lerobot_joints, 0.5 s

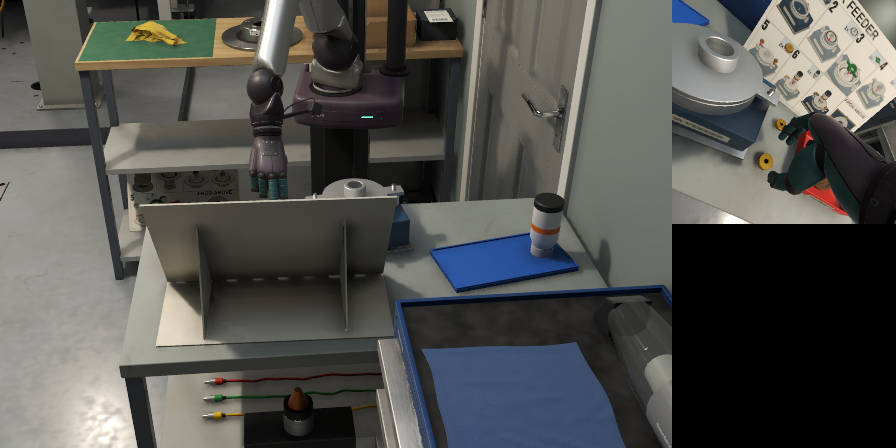R joints 24 32 13 99 27 18 -48, 606 -76 73, -1 0 -100, 98 17 -1, 51, tips 15 14 124, 24 80 126, 6 80 125, -10 40 66, -22 40 59. Torso joints 645. Base. Camera 2093 168 958, -84 -7 -53, -8 100 0
{"j1.pos": 24.3, "j2.pos": 32.2, "j3.pos": 13.1, "j4.pos": 98.7, "j5.pos": 26.7, "j6.pos": 17.8, "j7.pos": -48.4, "grip.pos": 53, "thumb_x.pos": 15.3, "thumb_y.pos": 13.7, "thumb_z.pos": 124.5, "index_x.pos": 23.8, "index_y.pos": 79.7, "index_z.pos": 125.5, "middle_x.pos": 6.5, "middle_y.pos": 79.7, "middle_z.pos": 125.0, "ring_x.pos": -9.9, "ring_y.pos": 40.0, "ring_z.pos": 65.6, "little_x.pos": -21.7, "little_y.pos": 39.5, "little_z.pos": 59.0, "t1.pos": 644.6, "forward.pos": 0.0, "left.pos": 0.0, "turn_left.pos": 0.0}

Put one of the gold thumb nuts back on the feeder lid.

{"j1.pos": 26.6, "j2.pos": 35.9, "j3.pos": 16.1, "j4.pos": 99.6, "j5.pos": 27.4, "j6.pos": 13.2, "j7.pos": -51.4, "grip.pos": 53, "thumb_x.pos": 15.2, "thumb_y.pos": 13.3, "thumb_z.pos": 124.5, "index_x.pos": 23.9, "index_y.pos": 80.2, "index_z.pos": 125.6, "middle_x.pos": 6.5, "middle_y.pos": 79.8, "middle_z.pos": 125.0, "ring_x.pos": -9.9, "ring_y.pos": 40.0, "ring_z.pos": 65.8, "little_x.pos": -21.5, "little_y.pos": 39.5, "little_z.pos": 59.0, "t1.pos": 644.6, "forward.pos": 0.2, "left.pos": 0.0, "turn_left.pos": 0.0}
